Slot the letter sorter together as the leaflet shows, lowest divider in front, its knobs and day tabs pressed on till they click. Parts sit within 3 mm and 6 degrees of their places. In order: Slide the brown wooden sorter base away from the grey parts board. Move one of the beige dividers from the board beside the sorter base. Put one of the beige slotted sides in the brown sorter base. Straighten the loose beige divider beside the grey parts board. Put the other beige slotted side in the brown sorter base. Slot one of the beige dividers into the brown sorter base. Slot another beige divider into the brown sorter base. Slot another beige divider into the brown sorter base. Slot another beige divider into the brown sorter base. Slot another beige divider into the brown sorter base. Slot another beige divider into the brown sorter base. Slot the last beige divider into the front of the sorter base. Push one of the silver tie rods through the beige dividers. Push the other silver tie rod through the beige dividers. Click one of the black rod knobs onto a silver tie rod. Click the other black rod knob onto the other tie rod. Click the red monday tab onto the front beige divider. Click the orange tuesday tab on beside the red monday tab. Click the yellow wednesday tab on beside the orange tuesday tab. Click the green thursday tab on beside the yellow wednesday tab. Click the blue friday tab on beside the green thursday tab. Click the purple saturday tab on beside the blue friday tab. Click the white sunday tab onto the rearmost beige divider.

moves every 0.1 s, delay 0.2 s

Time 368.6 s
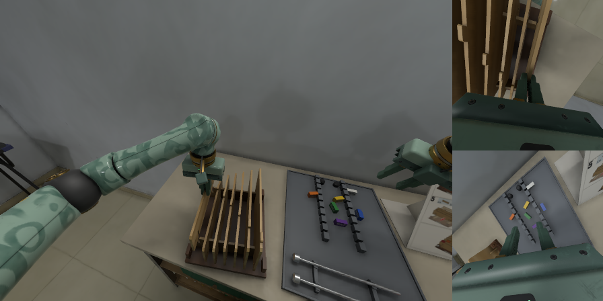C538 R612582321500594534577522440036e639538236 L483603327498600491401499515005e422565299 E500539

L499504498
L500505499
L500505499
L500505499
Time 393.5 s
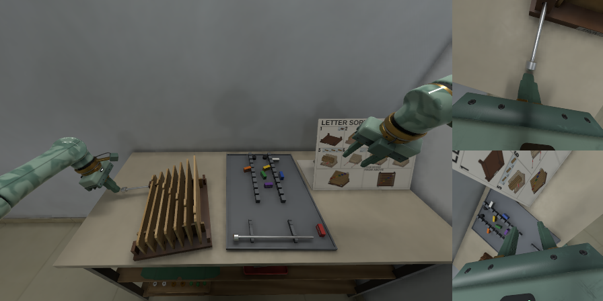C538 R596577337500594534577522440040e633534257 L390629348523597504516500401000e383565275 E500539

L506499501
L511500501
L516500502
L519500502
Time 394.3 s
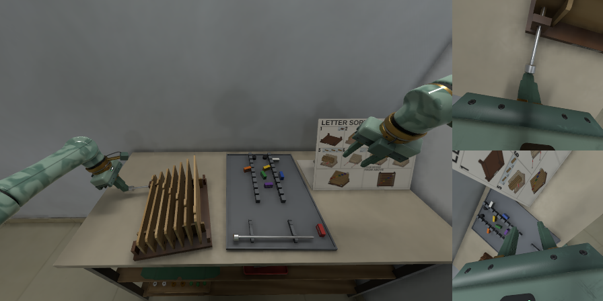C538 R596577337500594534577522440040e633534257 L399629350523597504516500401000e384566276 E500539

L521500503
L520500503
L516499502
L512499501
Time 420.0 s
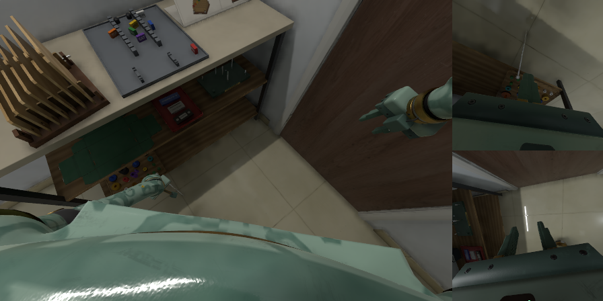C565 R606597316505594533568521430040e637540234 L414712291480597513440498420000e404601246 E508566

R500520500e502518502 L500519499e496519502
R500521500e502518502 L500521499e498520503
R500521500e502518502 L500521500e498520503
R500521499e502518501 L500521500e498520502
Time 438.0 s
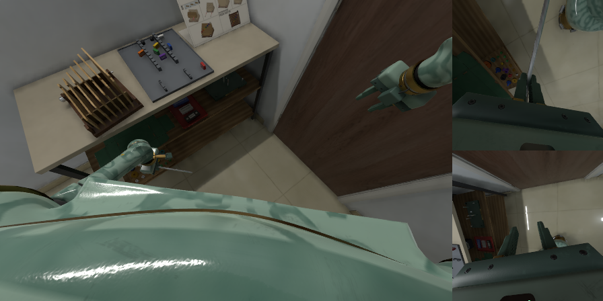C565 R609596335505594534568522430040e633548250 L413684312490600502495502400007e396596251 E508566

L496451513499492491500
L497451513500494491500
L497451512500496492500e481479505
L497450511500498492500
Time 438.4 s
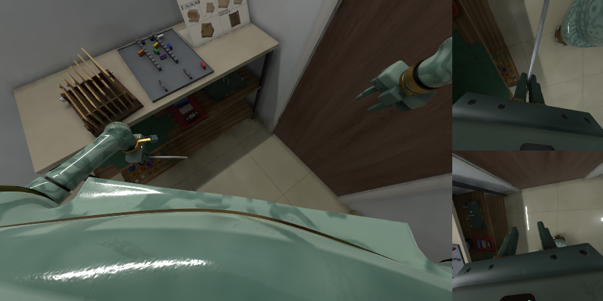C565 R609596335505594534568522430040e634548250 L411664317502600501510501401007e386588251 E508566

L498450511500499492500
L498449510500500493500
L498450510500502494500e484473509
L498449510500503494500e486473510
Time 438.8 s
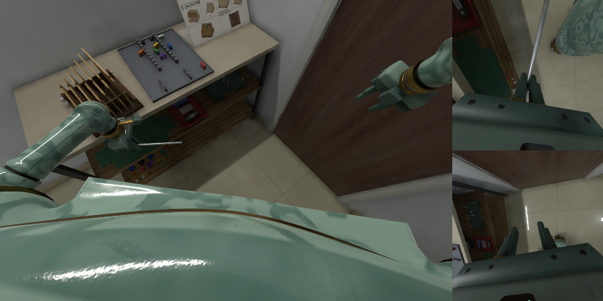C565 R609596335505594534568522430040e633548250 L410643322513599502514500401007e378578254 E508566

L497450510500504494500e487472510
L496450509500504495500e488471512
L496452509500505496500
L496457507500505497500
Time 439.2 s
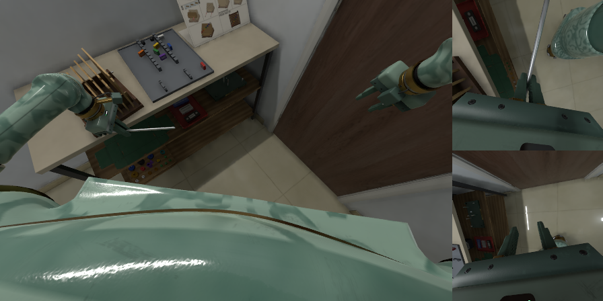C565 R609596335505594534568522430040e633548250 L409623326522598502510499401007e371566258 E508566

L497467506500504497500
L498479504500503498500
L499490502
hold
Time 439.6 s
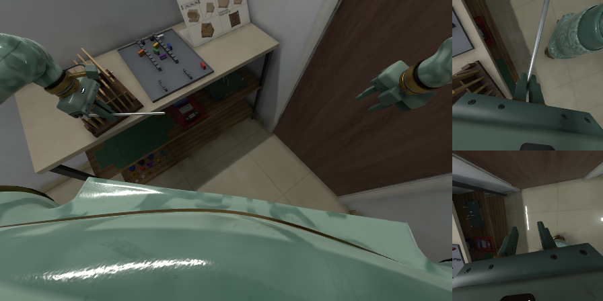C565 R609596335505594534568522430040e633548250 L407605329526596500504499400007e367555261 E508566

hold
hold
B501500501
B502500503
B505501507
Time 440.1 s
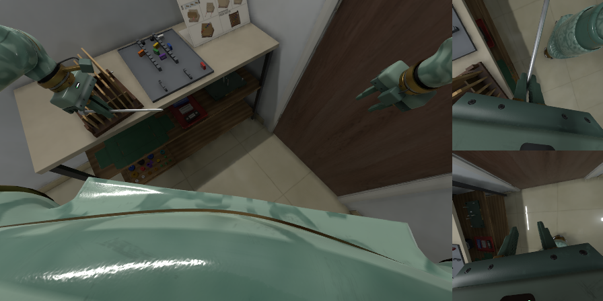C565 R609596335505594534568522430040e633548250 L407602330527596500502499400007e367554262 E508566

B508502511
L499500500 B511503515
B514503519
B517503523
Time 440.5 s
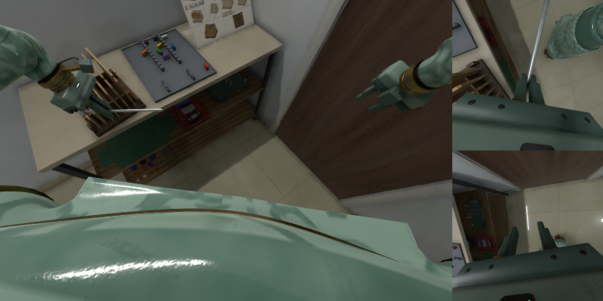C565 R609596335505594534568522430040e634548249 L407602330527596500502499400007e367554262 E508566

B519503526
B521504529
B523505532
B525506534
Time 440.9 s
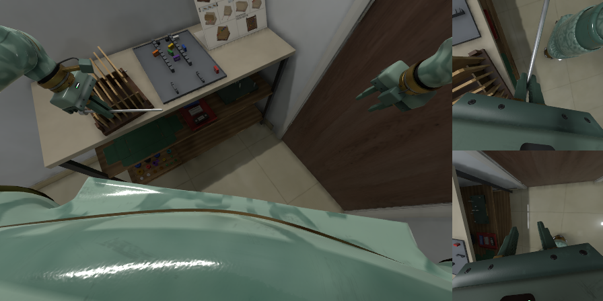C565 R609596335505594534568522430040e634548248 L407602330527596500502499400007e368554262 E508566

B527506537
B529506539
B530506540
B531507542
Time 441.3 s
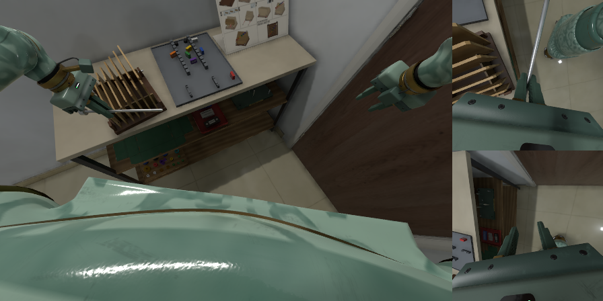C565 R609596335505594534568522430040e634548247 L407602330527596500502499400007e368554262 E508566

B531508544
B532508545
B533507545
R500500500 B533507544
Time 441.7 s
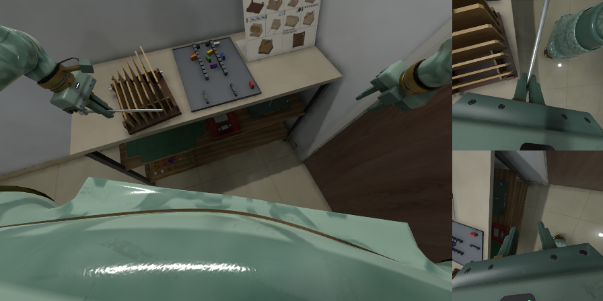C565 R609596335505594534568522430040e634548246 L407602330527596500502499400007e368554262 E508566

B532507544
B531507543
B531507542
B530507542
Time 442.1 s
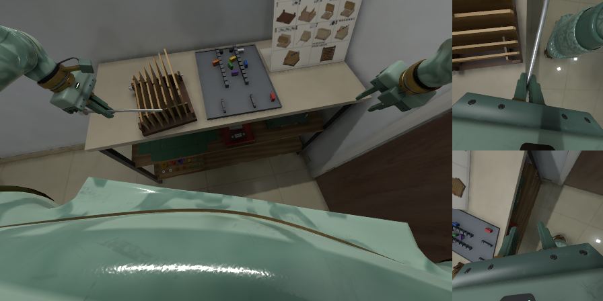C565 R609596335505594534568522430040e634548246 L407602330527596500502499400007e368553262 E508566

B529506540
B527506537
B526506535
B524505533
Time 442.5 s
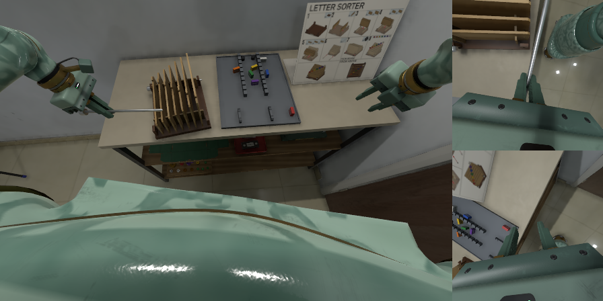C565 R609596335505594534568522430040e634548247 L407602330527596500502499400007e368553262 E508566

B522504530
B520504527
B517504524
B514503520
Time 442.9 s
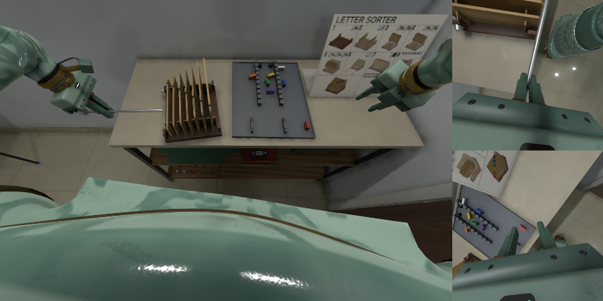C565 R609596335505594534568522430040e634548247 L407602330527596500502499400007e368553262 E508566

B512503516
B509502512
B506501508
B504500505
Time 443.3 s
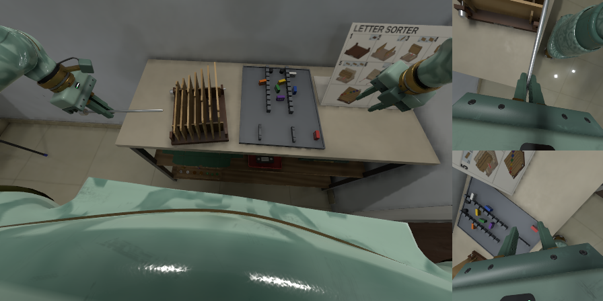C565 R609596335505594534568522430040e634548249 L407602330527596500502499400007e368554262 E508566

hold
hold
hold
hold
